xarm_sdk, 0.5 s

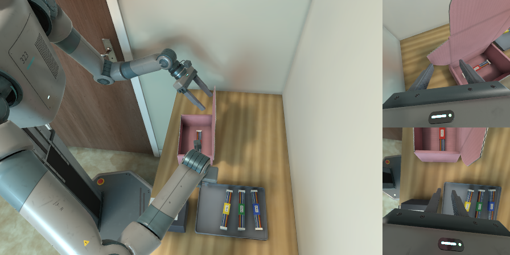R 551 -191 884, 7 25 -97, 96 -28 0, 34. L 624 185 934, 60 -36 -72, -50 -87 2, 84. Base. Camera 512 -639 1794, 3 62 -78, 99 -11 -5
right.set_servo_cartesian([550.8, -190.8, 883.7, -179.7, -15.1, 73.9])
right.set_gripper_position(226)
left.set_servo_cartesian([624.2, 184.8, 933.9, 178.7, -44.0, -29.0])
left.set_gripper_position(557)
base.move(0.0, 0.0, 0.0)

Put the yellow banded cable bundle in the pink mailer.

right.set_servo_cartesian([633.4, -274.5, 844.7, -180.0, -15.1, 70.4])
left.set_servo_cartesian([624.4, 185.1, 933.6, 178.6, -44.0, -28.9])
base.move(0.1, 0.0, 0.0)
